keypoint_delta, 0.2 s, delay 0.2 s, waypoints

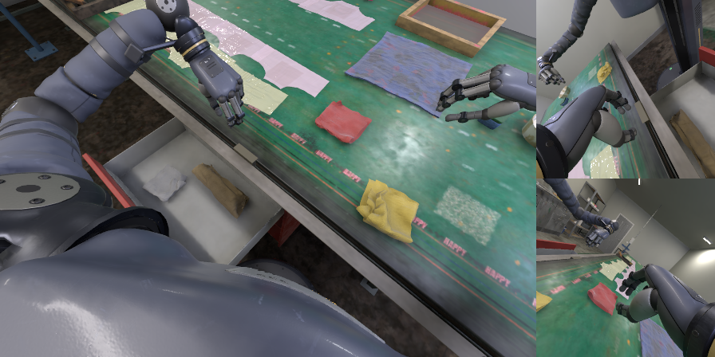R 378 337 339, -51 82 27, -73 -57 38, 21, tips 15 29 124, 23 65 125, 6 65 125, -10 40 66, -21 39 60. L -102 396 379, 7 100 0, -73 5 68, 36, tips 15 -21 124, 24 -72 125, 6 -72 125, -10 -41 65, -21 -40 59. Base. Head 22 62. Camera 1348, 0 88 47, 100 0 0

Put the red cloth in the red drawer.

R500500500503502499496497502t500500500i500500500m500500500r500500500l501500499 L582500519509501499503500506t500500500i500500500m500500500r500500500l501500499 B500500500 E504500
